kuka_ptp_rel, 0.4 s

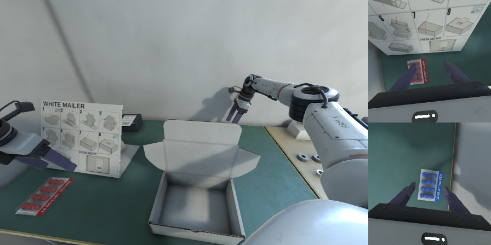R joints 100 59 -115 34 -60 82 -76, 524 -603 64, 16 18 -97, 74 -67 0, 94. L joints 117 32 -121 81 -67 63 5, 596 178 126, 23 -15 -96, -58 -82 -1, 94. Torso joints 286. Base. Head -32 33. Camera 146 -47 475, 71 -44 -55, -53 -85 0

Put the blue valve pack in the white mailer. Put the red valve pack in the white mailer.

R: PTP_REL {A1 -0.03, A2 -0.02, A3 0.02, A4 -0.14, A5 0.03, A6 0.07, A7 -0.09}
L: PTP_REL {A1 -4.62, A2 5.24, A3 -1.57, A4 -4.70, A5 0.07, A6 -0.48, A7 -9.79}
